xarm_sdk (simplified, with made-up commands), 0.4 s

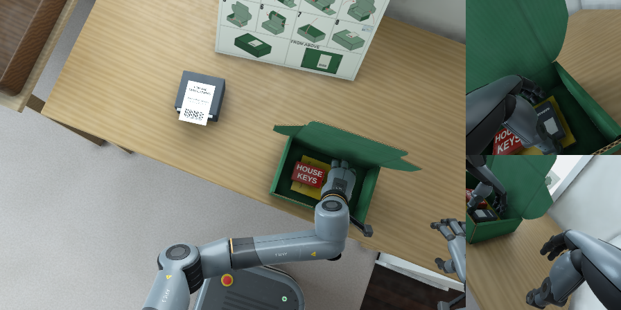R 475 -330 899, 15 4 -99, 94 31 15, 70, tips 17 4 123, 28 90 124, 6 90 125, -16 90 121. L 549 -84 810, -1 -12 -99, -100 3 0, 83, tips 17 3 124, 28 -96 125, 6 -97 125, -17 -97 121. Base. Camera 381 167 1888, 15 5 -99, 30 -95 0
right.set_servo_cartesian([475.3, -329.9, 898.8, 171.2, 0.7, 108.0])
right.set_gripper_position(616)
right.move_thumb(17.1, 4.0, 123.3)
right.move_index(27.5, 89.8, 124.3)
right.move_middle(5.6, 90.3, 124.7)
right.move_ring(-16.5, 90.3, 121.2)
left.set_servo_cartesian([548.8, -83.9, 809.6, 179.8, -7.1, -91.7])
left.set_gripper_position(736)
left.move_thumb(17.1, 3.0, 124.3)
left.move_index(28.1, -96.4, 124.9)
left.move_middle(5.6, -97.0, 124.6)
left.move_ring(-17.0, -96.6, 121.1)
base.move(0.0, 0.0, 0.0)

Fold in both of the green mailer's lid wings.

right.set_servo_cartesian([492.2, -322.1, 906.3, 169.9, 5.1, 121.9])
right.set_gripper_position(620)
right.move_thumb(17.2, 3.6, 123.3)
right.move_index(27.1, 90.1, 124.3)
right.move_middle(5.6, 90.6, 124.7)
right.move_ring(-16.8, 90.5, 121.2)
left.set_servo_cartesian([544.9, -71.3, 890.8, 180.0, -5.4, -96.6])
left.set_gripper_position(647)
left.move_thumb(17.1, -5.3, 124.0)
left.move_index(27.8, -90.5, 124.8)
left.move_middle(5.6, -92.2, 124.7)
left.move_ring(-17.0, -90.5, 121.1)
